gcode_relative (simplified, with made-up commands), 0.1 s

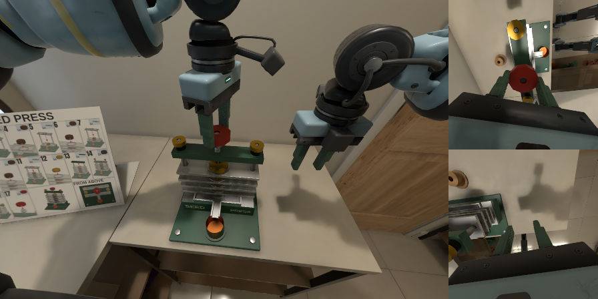R 444 -159 201, 0 0 -100, 9 -100 0, 41. L 446 45 272, 0 -1 -100, -93 37 -1, 53. Base. Head 5 42. Camera 198 7 452, 74 7 -67, 9 -100 0

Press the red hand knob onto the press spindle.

T2 G91 G1 X-0.1 Y0.0 Z-3.6 A0.0 B0.0 C0.0 S40.0
